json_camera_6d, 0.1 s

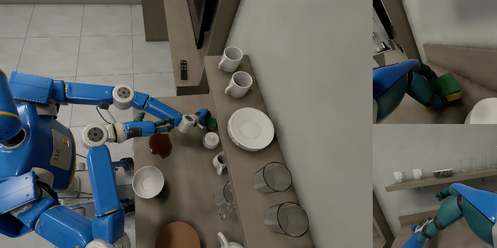R -107 -22 733, 33 -37 87, 94 24 -26, 96, tips 15 -12 123, 21 106 124, 4 106 125. L 124 -17 1184, 45 40 80, -25 91 -32, 51, tips 15 -11 125, 21 -77 126, 4 -77 126. Base. Camera 1067, 9 -43 -90
{"right": {"position": [-0.107, -0.022, 0.733], "rotation": [0.109, -0.898, -0.426, 0.936, 0.237, -0.260], "gripper": 0.096, "thumb": [0.015, -0.012, 0.123], "index": [0.021, 0.106, 0.124], "middle": [0.004, 0.106, 0.125]}, "left": {"position": [0.124, -0.017, 1.184], "rotation": [0.857, 0.055, -0.513, -0.249, 0.915, -0.318], "gripper": 0.051, "thumb": [0.015, -0.011, 0.125], "index": [0.021, -0.077, 0.126], "middle": [0.004, -0.077, 0.126]}, "base": [0.000, 0.000, 0.000]}

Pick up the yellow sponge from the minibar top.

{"right": {"position": [-0.107, -0.022, 0.733], "rotation": [0.109, -0.899, -0.425, 0.936, 0.236, -0.260], "gripper": 0.096, "thumb": [0.015, -0.012, 0.123], "index": [0.021, 0.106, 0.124], "middle": [0.004, 0.106, 0.125]}, "left": {"position": [0.124, -0.017, 1.184], "rotation": [0.857, 0.055, -0.513, -0.249, 0.915, -0.318], "gripper": 0.022, "thumb": [0.016, -0.033, 0.122], "index": [0.021, -0.060, 0.123], "middle": [0.004, -0.067, 0.124]}, "base": [0.000, 0.000, 0.000]}
